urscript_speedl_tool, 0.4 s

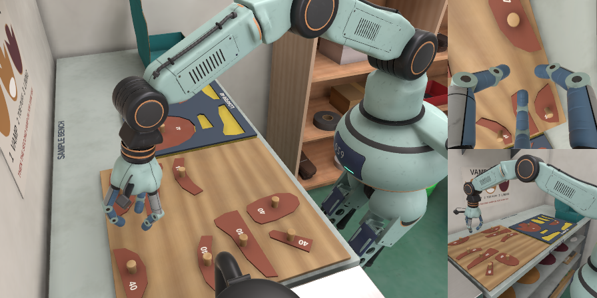R -180 538 510, -17 98 -7, -83 -10 55, 40, tips 0 -28 147, 24 14 146, -24 14 146. Base. Camera 621, 0 59 81, 100 1 0

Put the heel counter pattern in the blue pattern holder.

speedl(in_tool([0.124, -0.089, 0.035, 0.04, 0.11, -0.41]), a=5)
rq_move(183)
set_thumb([0.000, 0.000, 0.000])
set_index([0.000, 0.000, 0.000])
set_middle([0.000, 0.000, 0.000])
set_base([0.000, 0.000, 0.000])
